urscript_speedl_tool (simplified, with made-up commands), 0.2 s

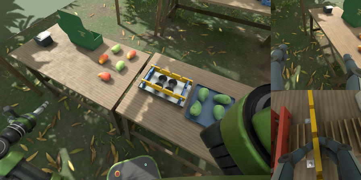R 917 753 243, 49 82 -29, -50 0 -87, 6, tips 0 -11 144, 12 11 146, -12 11 146. L -491 563 249, -48 57 66, 81 0 58, 126, tips 0 75 145, 12 -74 147, -12 -74 147. Base. Head -16 57. Camera 808, 0 84 55, 100 0 0

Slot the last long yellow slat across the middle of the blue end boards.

right: speedl(in_tool([0.152, 0.034, -0.090, -0.31, -0.06, 0.28]), a=5)
right: rq_move(255)
right: set_thumb([0.000, 0.000, 0.000])
right: set_index([0.000, 0.000, 0.000])
right: set_middle([0.000, 0.000, 0.000])
left: speedl(in_tool([0.000, 0.000, 0.000, 0.00, 0.00, 0.00]), a=5)
left: rq_move(0)
left: set_thumb([0.000, 0.000, 0.000])
left: set_index([0.000, 0.000, 0.000])
left: set_middle([0.000, 0.000, 0.000])
set_base([0.000, 0.000, 0.00])
set_head([0.00, 0.00])
